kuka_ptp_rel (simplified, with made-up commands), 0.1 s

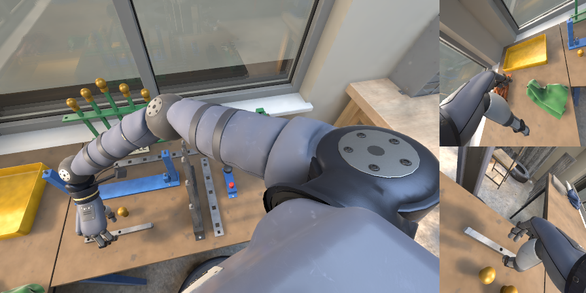R joints 75 -7 -119 50 -43 67 70, 440 90 64, 0 0 -100, -87 50 0, 39, tips 15 20 125, 24 74 126, 6 73 125, -10 40 66, -21 39 59. L joints -14 56 49 123 69 -95 6, 380 479 345, 0 0 -100, -100 0 0, 96, tips 15 12 123, 21 -106 124, 4 -106 125, -13 -107 122, -28 -104 102. Torso joints 807. Base. Head -42 54. Camera 104 -48 708, 43 -40 -81, -68 -74 0

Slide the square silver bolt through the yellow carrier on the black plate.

R: PTP_REL {A1 -0.34, A2 -0.24, A3 0.00, A4 -0.57, A5 -0.10, A6 0.10, A7 -0.18}
R: GRIP(36.4)
R: SET_thumb({thumb_x -0.1, thumb_y 3.0, thumb_z 0.0})
R: SET_index({index_x 0.0, index_y -3.6, index_z 0.0})
R: SET_middle({middle_x 0.0, middle_y -1.7, middle_z 0.5})
L: PTP_REL {A1 -0.01, A2 -0.03, A3 0.04, A4 -0.09, A5 0.01, A6 0.02, A7 -0.10}
